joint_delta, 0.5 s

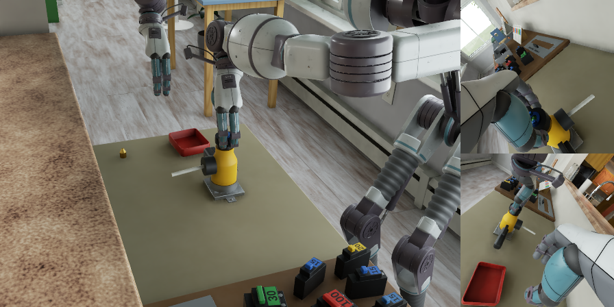R joints 5 129 -17 102 8 41 73, 605 -508 206, 3 5 -100, 51 86 5, 60, tips 21 18 153, 33 98 154, 9 98 155. L joints 119 -6 -99 91 76 -115 157, 600 -220 161, -1 0 -100, -47 -88 0, 42, tips 22 -24 153, 29 -87 154, 6 -86 155. Torso joints 406. Base. Camera 1365 725 813, -55 -67 -50, -78 63 3

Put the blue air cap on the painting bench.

R500500500500500500500492t500506500i500497500m500497500 L529513513535486507432485t501477495i500515496m500509497 B500500500
